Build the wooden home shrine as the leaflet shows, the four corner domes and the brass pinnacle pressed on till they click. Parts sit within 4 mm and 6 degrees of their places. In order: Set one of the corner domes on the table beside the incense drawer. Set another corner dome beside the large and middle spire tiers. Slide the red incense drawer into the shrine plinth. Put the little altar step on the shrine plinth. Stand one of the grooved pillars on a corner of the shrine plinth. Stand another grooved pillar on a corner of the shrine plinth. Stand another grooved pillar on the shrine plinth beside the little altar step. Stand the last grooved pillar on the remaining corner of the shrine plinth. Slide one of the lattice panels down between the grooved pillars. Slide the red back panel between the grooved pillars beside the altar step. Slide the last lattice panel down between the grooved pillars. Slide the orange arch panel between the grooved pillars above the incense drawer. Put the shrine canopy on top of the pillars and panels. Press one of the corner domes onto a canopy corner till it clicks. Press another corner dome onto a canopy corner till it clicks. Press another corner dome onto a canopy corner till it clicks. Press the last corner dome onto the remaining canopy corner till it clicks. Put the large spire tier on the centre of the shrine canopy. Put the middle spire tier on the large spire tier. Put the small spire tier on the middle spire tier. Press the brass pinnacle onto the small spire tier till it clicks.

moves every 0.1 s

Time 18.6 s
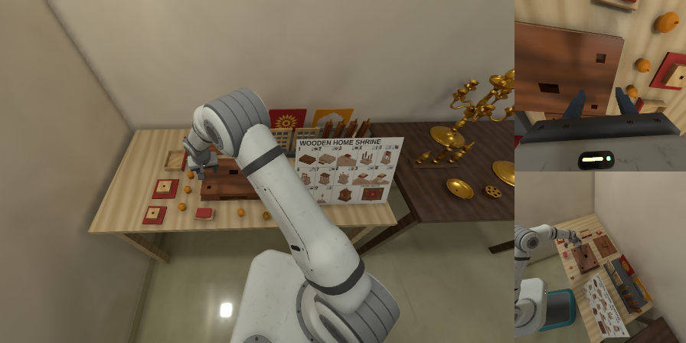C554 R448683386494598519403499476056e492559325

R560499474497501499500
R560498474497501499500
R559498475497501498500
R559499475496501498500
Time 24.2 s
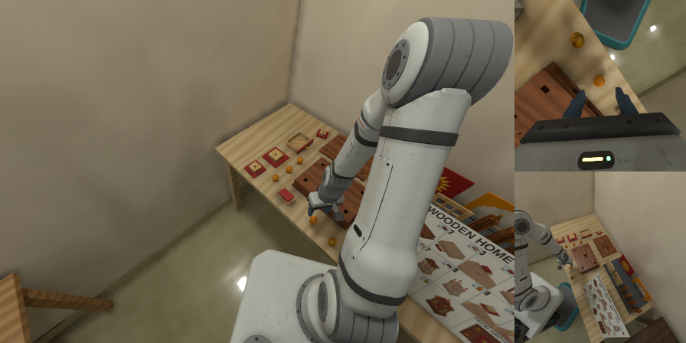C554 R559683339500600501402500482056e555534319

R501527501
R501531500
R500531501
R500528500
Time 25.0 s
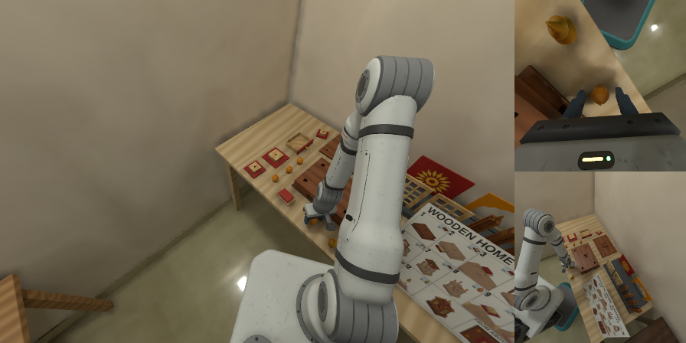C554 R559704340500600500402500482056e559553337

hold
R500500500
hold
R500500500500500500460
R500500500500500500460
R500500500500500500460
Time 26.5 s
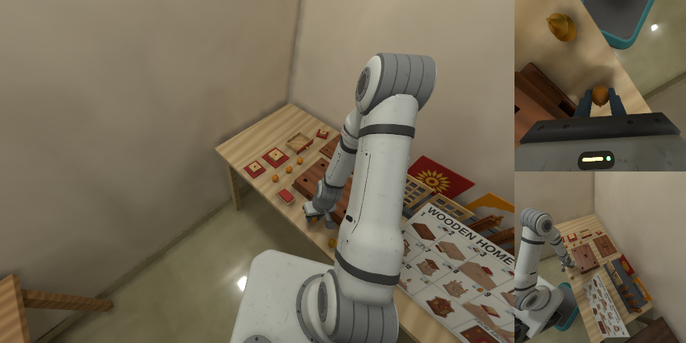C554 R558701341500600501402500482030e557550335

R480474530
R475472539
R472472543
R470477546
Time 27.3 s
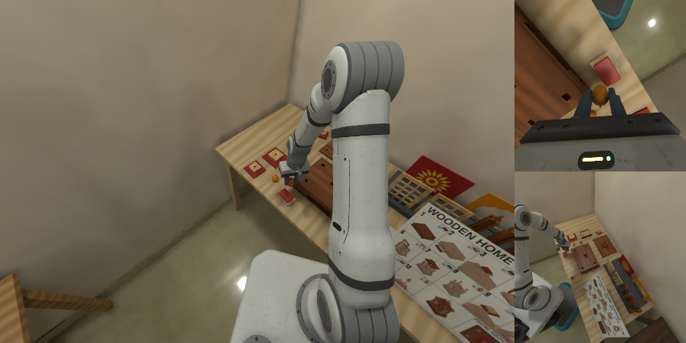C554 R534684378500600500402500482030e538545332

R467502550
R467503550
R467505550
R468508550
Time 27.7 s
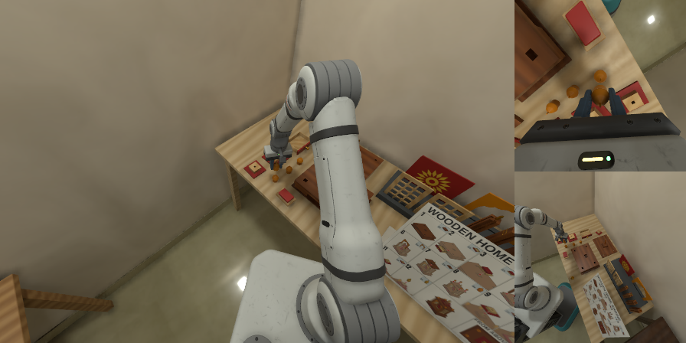C554 R520686399500600500402500482030e531557340

R468510550
R468512550
R468514549
R470518546
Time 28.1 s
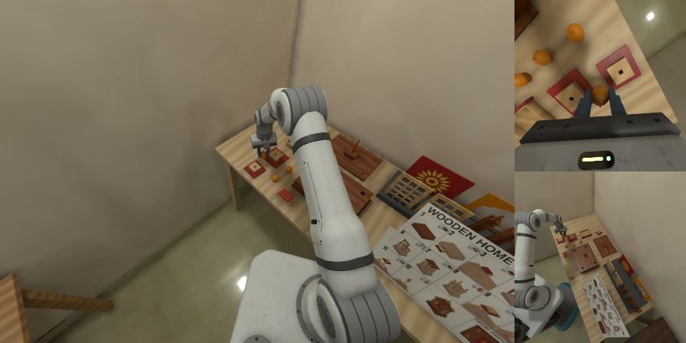C554 R506691421500600500402500482030e524575349

R472522543
R478524534
R485523524
R493518512
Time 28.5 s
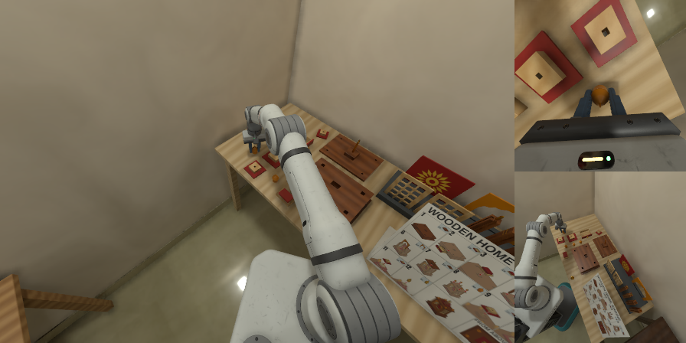C554 R497699434500600500402500482030e519600355

R498514504
R500508501
hold
hold
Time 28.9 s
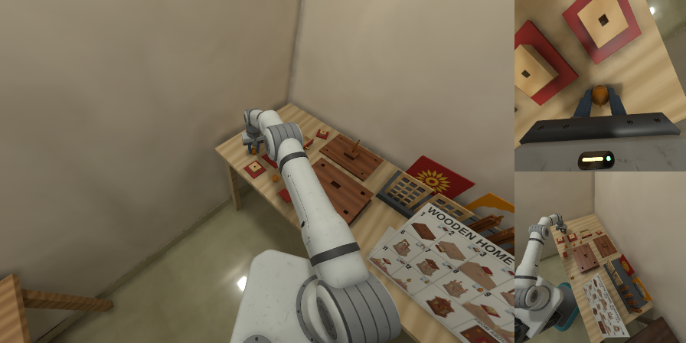C554 R496704437500600501402500482030e518604356

R500500499500500500515
hold
hold
hold
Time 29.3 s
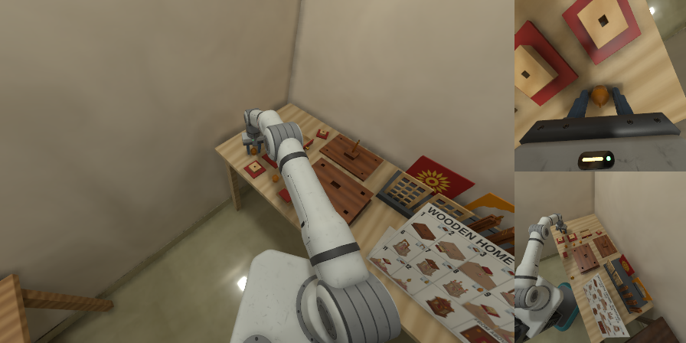C554 R496704436500600500402500482045e518604356

R501498500
R501488500
R500477500
R500469500
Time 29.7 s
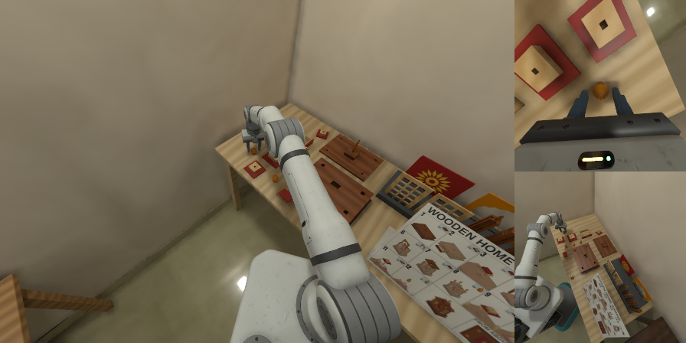C554 R496698436500600500402500482045e519600355

R504468500500499500500
R517474501500496500500
R532483502500493500500
R546491503500490500500
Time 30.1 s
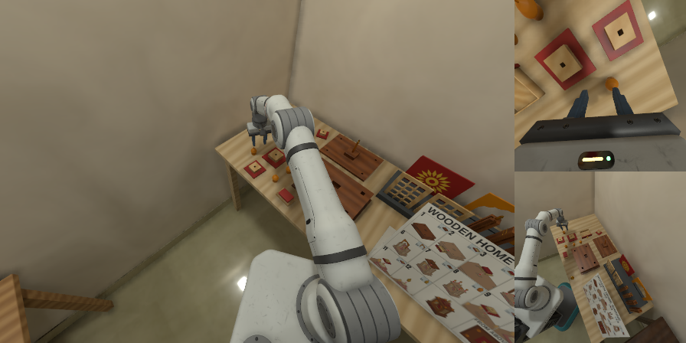C554 R503688437500600501403500477045e523591355

R555496503500488500500
R559500504500487500500
R559503504500487500500
R559504504500487500500
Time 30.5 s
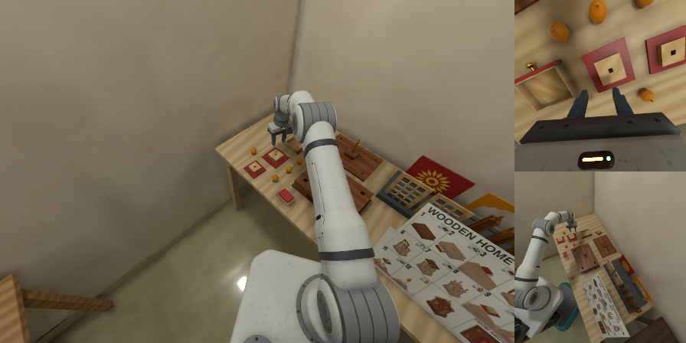C554 R531688438500600501410500457045e536587356

R559504503500487499500
R559504503500487499500
R557504504500487500500
R553504504500488500500
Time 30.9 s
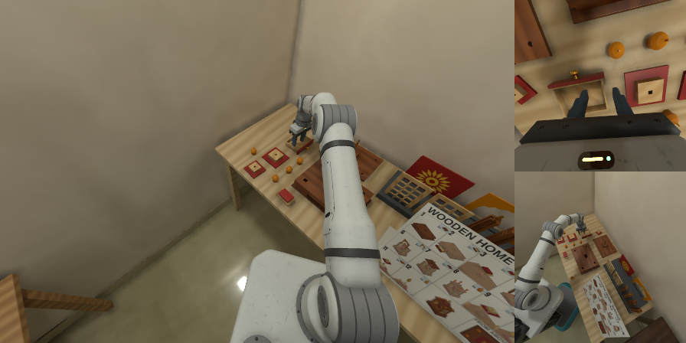C554 R553690440500600500419500442045e550590357

R547504502500489500500
R535502502500492499500
R523501501500495499500
R511501501
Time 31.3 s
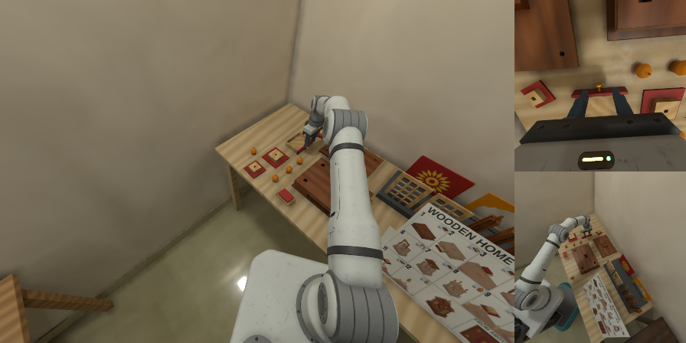C554 R569691441501600500427500432045e558594357

R504500500501499500500
hold
R499499500500500500500
hold
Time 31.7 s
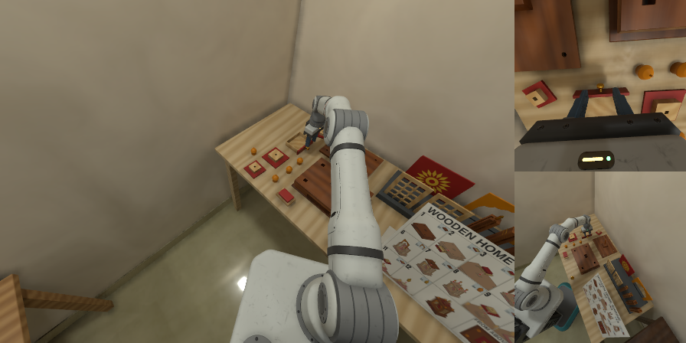C554 R570691441500600501427501431045e558594357

hold
R499507500500501500500
R499516501500502500500
R499524501
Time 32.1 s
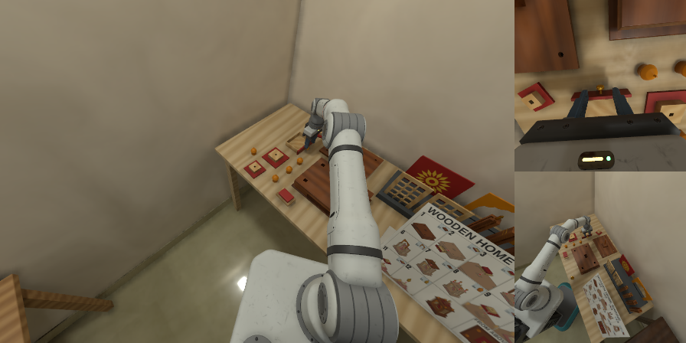C554 R569696441500600500426501433045e558596357

R500526501
R500521500
R500514500
R500507500
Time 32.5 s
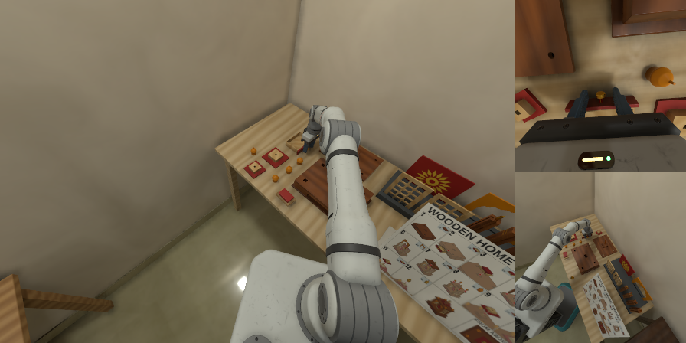C554 R569704441500600500426501433045e558604358

hold
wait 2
R500500499500500500460
R500500499500500500460
R500499500500500500460
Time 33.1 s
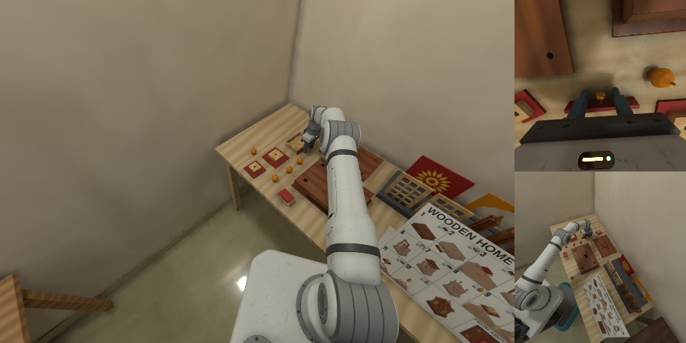C554 R569704441500600501426501433041e558604358

R500499500500500500460
hold
hold
R500500500
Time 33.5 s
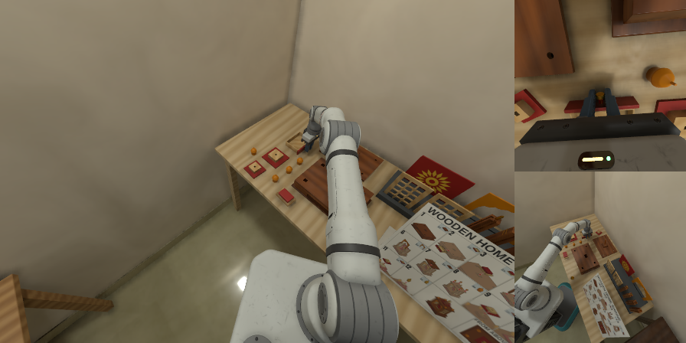C554 R569704441500600500426501433016e558604358

hold
R500494499500501500500
R499483496500502500500
R497470489500505500500
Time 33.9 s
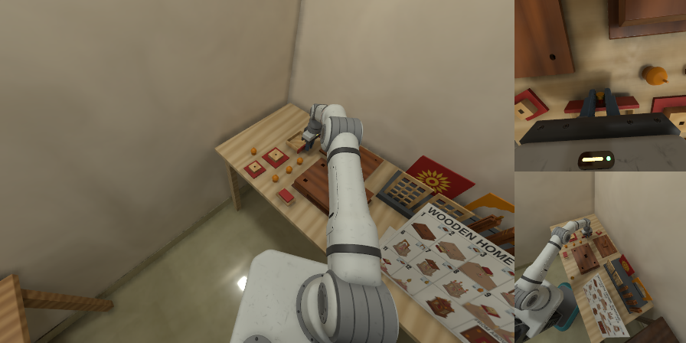C554 R569701440501600500425501434016e558601358

R494459479500509500500
R492459466500514500500
R489468454500519500500
R487480447500523500500
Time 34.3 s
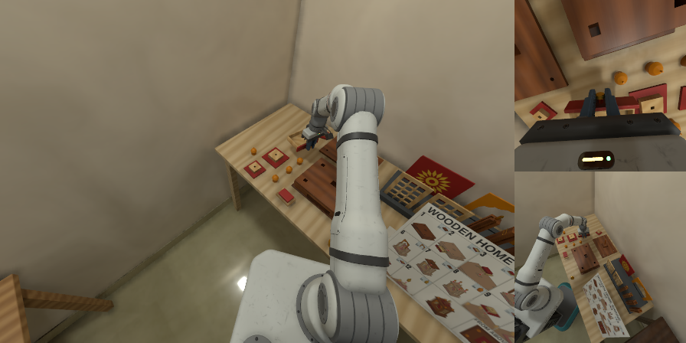C554 R565685424501600501411501454016e556575351

R486488443499524500500
R486493441499525501500
R486495441499525501500
R485496441499525500500
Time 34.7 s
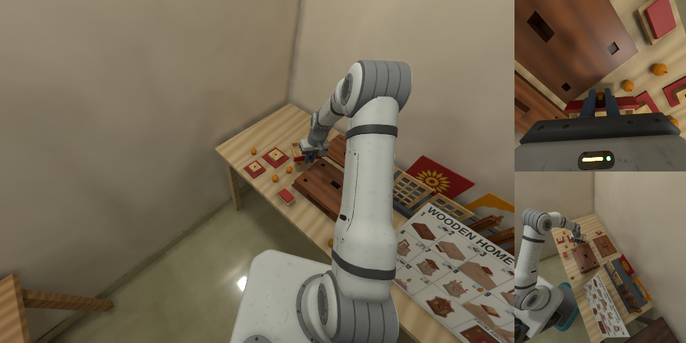C554 R559682399500600501401500489016e553555340

R485497442500525500500
R486497442500525500500
R486497441499525500500
R486497441499525500500
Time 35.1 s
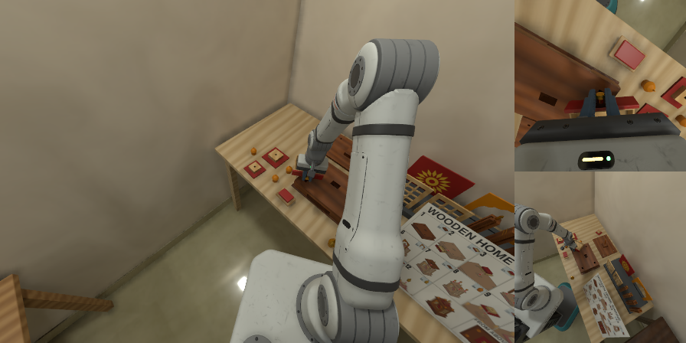C554 R553681374501600501404500527016e550543329

R486497442500525500500
R486497442500526500500
R486498442499525501500
R487507446499523501500
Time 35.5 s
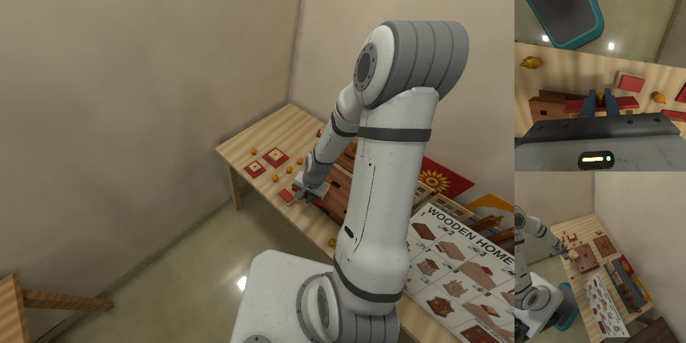C554 R547681349500600501420499560016e547535320

R489521453500521500500
R491533466500515500500
R495541482500508500500
R499539493
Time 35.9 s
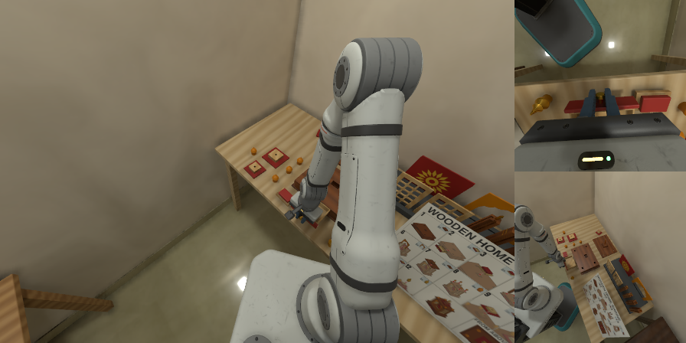C554 R543696337500600501433500574016e544543329

R500530498
R500517499500500500500
R500506500
hold
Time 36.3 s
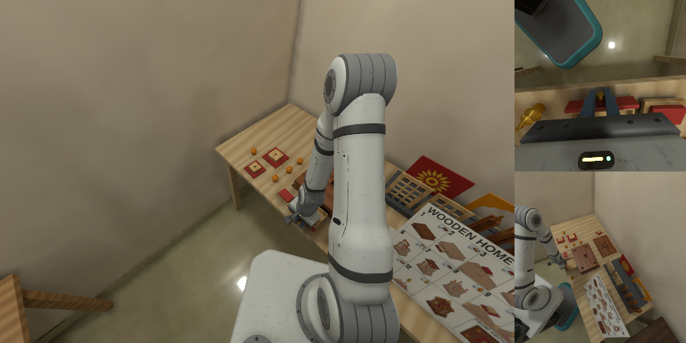C554 R543703337500600501433499574016e544551337

hold
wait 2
R501500501
R502500502
R504499504
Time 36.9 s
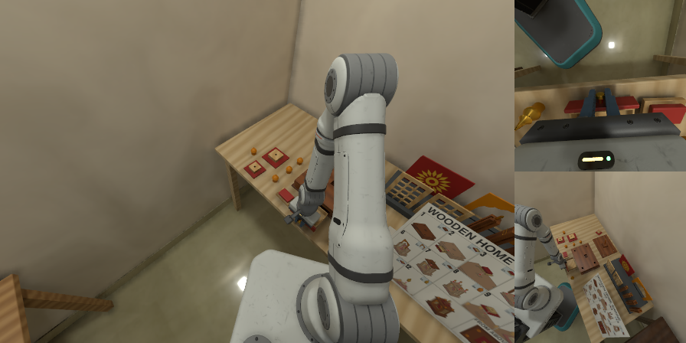C554 R544703337500600501433499574016e544551337

R504499504
R504499503
R503500503
R504500503500501500500
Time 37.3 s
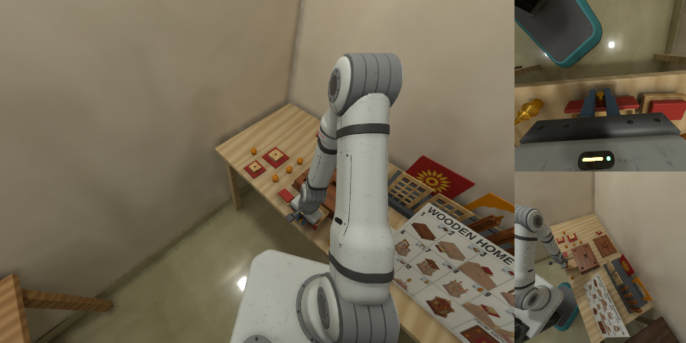C554 R545703339500600501433499574016e546551337

R504500503
R504499504
R503499504
R500500500
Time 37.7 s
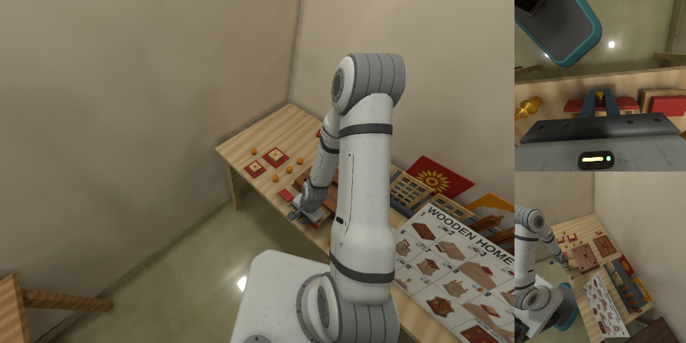C554 R547703340500600500434500575016e547551337

R499500498
hold
hold
hold
hold
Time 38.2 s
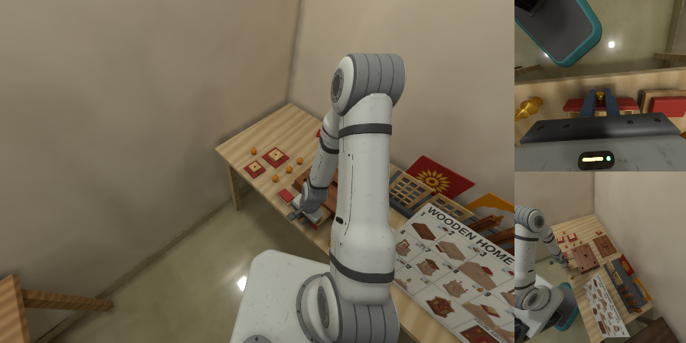C554 R547703340500600500433500575016e547551337

R498499500500498500500
R497499499500496500500
R497500498500495500500
R498500498500496500500
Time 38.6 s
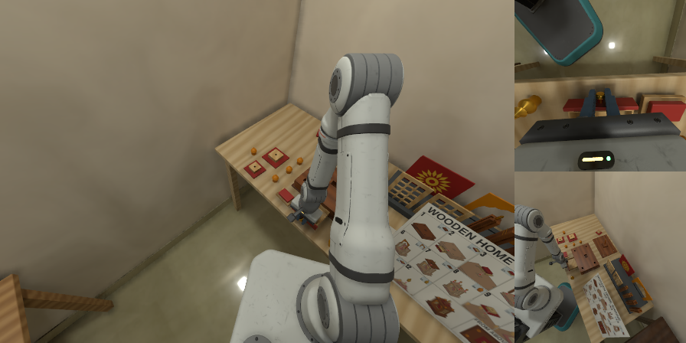C554 R546703339500600500429500571016e546551337

hold
R499499500
hold
hold
hold
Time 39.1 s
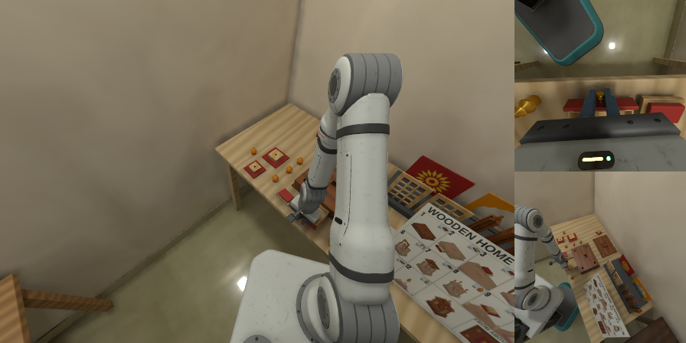C554 R545703339500600500429500570016e546551337

R502500501
R504500503
R504500504
R504500504
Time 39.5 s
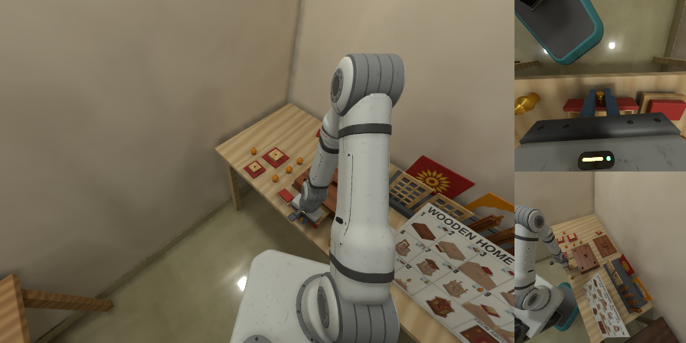C554 R547703341500600500429500570016e547551337

hold
hold
hold
R505499504
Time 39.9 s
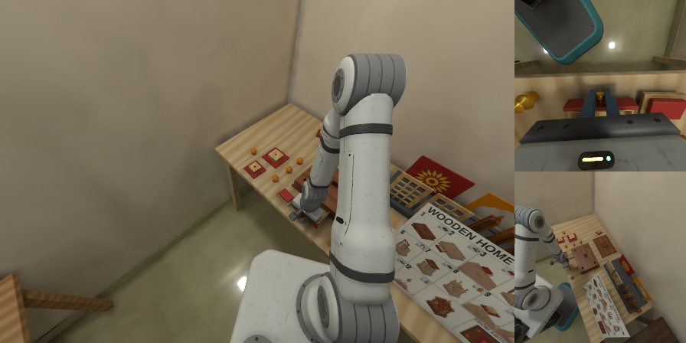C554 R547703341500600500429500570016e547551337

R510500509
R515500513
R516500515
R517500516
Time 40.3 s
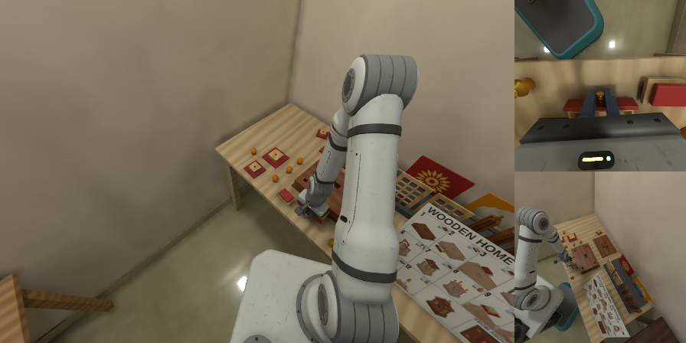C554 R553703346500600500429500570016e552552337

R517500516
R516500515
R514500513
R511500510
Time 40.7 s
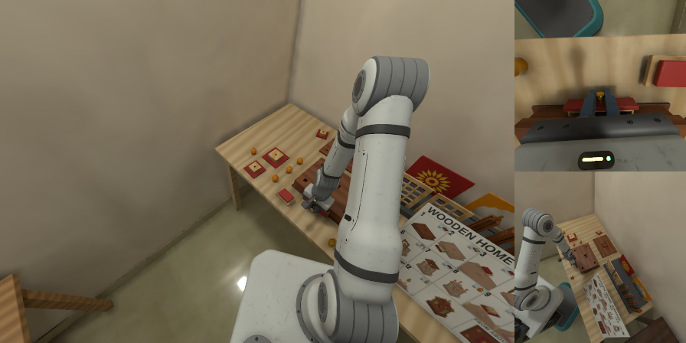C554 R560703353500600500429500570016e558553337

R508500507
R506500505
R504500504
hold
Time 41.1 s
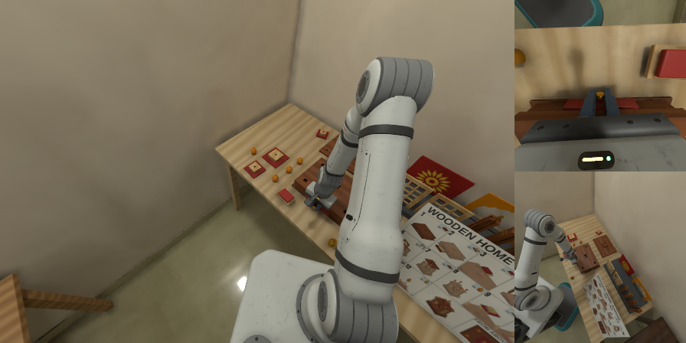C554 R563703355500600500429500570016e560553337

R501500501
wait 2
R500500500501500500540
R500500500501500500540
R500500500500500500540
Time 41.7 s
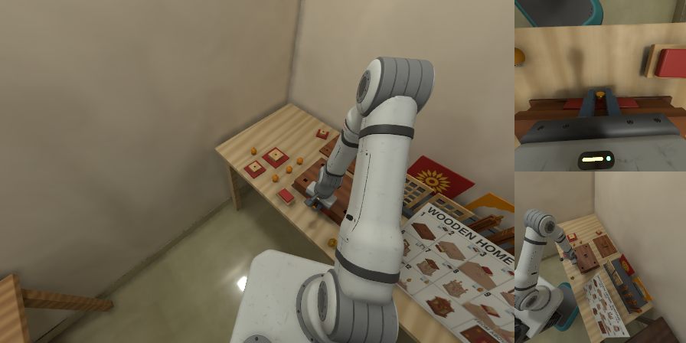C554 R563703355500600501429499570023e560553337

R500500500500500500539
hold
hold
hold
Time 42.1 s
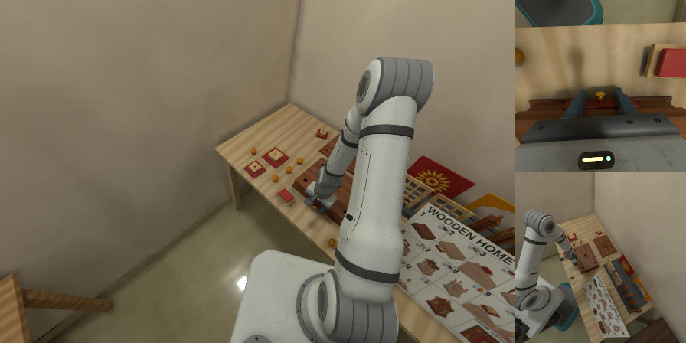C554 R563703355500600501429499570055e560553337

hold
R500493500
R500481500
R496471501
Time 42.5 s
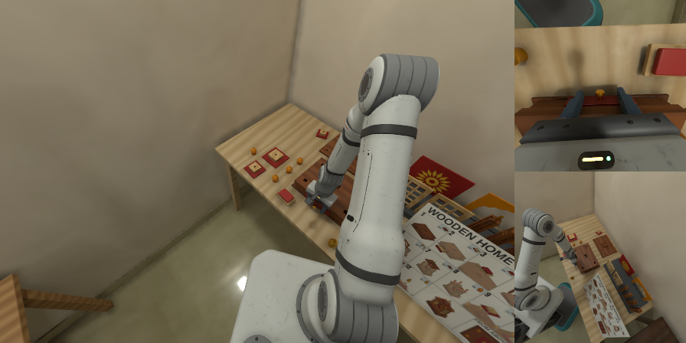C554 R563699355500600501428499570062e559550334

R489466504500501500500
R475470510500503500500
R459480517500505500500
R450493522500505500500
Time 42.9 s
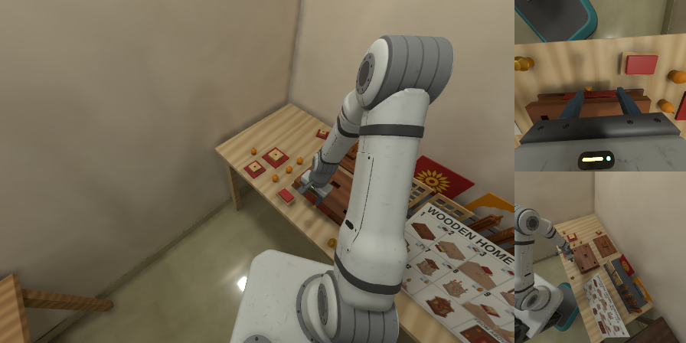C554 R552687359500600501432499573062e550541327

R449504522499505500500
R458509518500505500500
R470508513500504501500
R482505507500502501500
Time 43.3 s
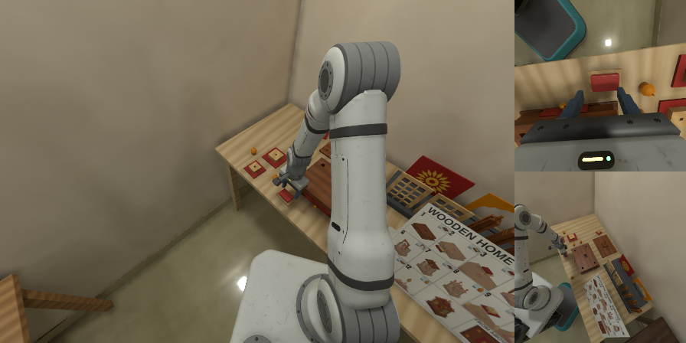C554 R534690367500600501437500577062e538545331

hold
R498501500
hold
hold
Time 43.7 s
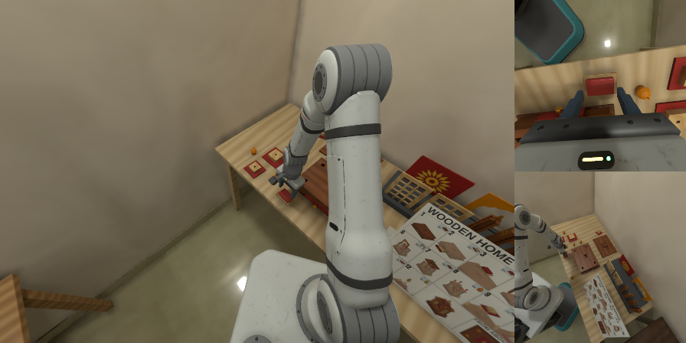C554 R532690368500600501437499578062e536546332

R500499500500500500539
hold
hold
hold
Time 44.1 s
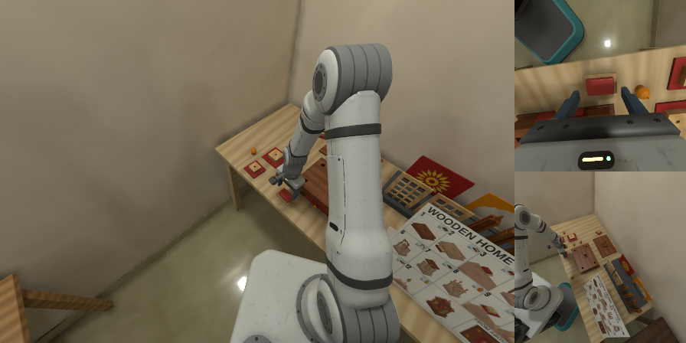C554 R532690368500600501437499578082e537546332

hold
hold
hold
hold
R501504500
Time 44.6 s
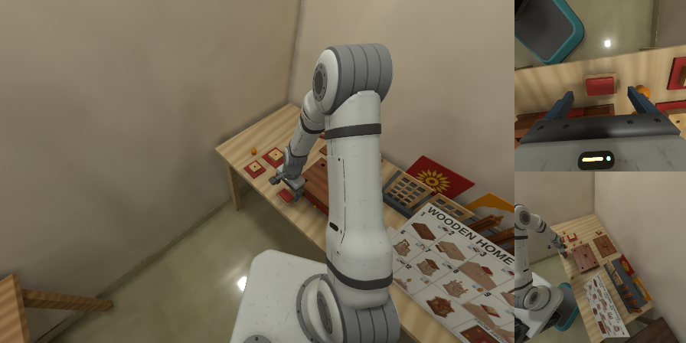C554 R532690368500600501437499578101e537546332

R501512500
R500519500
R500523500
R500522500
